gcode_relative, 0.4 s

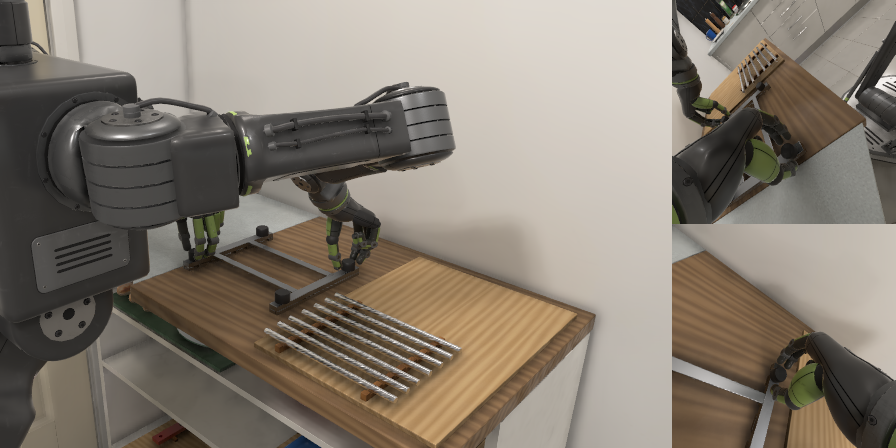R 548 -78 38, 0 -1 -100, 99 -11 0, 33, tips 15 23 124, 24 71 125, 7 71 125, -10 41 64, -22 40 58. L 381 154 37, 0 0 -100, 9 100 0, 33, tips 15 -23 124, 24 -71 126, 6 -71 125, -10 -41 64, -22 -39 57. Base. Camera -285 -731 524, 72 59 -37, 65 -76 4

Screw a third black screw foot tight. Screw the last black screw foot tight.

T1 G91 G1 X-0.5 Y-1.3 Z-0.5 A0.2 B0.3 C36.4 S33.3
T2 G91 G1 X-0.4 Y-0.2 Z0.7 A0.0 B0.0 C24.7 S33.2
T2 M100 (ring) 0.1 1.0 1.6
T2 M100 (little) 0.9 0.1 1.0
